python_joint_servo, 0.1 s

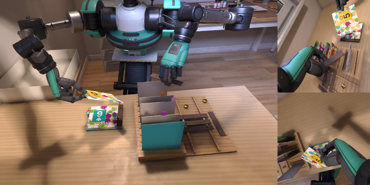R joints 106 50 -85 89 -70 80 -95, 546 -118 180, -39 73 -56, 58 -28 -76, 0, tips 15 41 123, 23 53 125, 6 53 125, -10 42 56, -22 42 51. L joints 118 69 -86 121 90 -75 21, 476 198 212, -7 11 -99, -85 52 11, 18, tips 14 -31 124, 23 -64 125, 6 -63 125, -11 -43 56, -22 -42 51. Torso joints 174. Base. Camera 990 154 570, -76 -11 -64, -12 99 -3
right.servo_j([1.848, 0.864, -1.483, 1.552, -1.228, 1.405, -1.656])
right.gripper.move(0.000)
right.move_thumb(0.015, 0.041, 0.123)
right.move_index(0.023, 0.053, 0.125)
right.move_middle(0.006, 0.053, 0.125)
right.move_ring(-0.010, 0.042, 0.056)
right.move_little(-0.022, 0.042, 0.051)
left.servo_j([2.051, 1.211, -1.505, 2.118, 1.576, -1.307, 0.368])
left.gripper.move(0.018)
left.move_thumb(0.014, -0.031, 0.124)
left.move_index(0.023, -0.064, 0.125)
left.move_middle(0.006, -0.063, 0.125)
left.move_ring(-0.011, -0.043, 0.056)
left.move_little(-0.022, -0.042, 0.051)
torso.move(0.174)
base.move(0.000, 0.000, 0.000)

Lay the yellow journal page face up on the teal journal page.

right.servo_j([1.790, 0.917, -1.479, 1.538, -1.147, 1.387, -1.608])
right.move_thumb(0.016, 0.055, 0.118)
right.move_index(0.022, 0.047, 0.122)
right.move_middle(0.005, 0.045, 0.122)
right.move_little(-0.021, 0.041, 0.051)
left.servo_j([2.058, 1.034, -1.528, 2.001, 1.631, -1.277, 0.264])
left.gripper.move(0.003)
left.move_thumb(0.015, -0.043, 0.121)
left.move_index(0.023, -0.059, 0.123)
left.move_middle(0.006, -0.056, 0.122)
left.move_ring(-0.011, -0.043, 0.055)
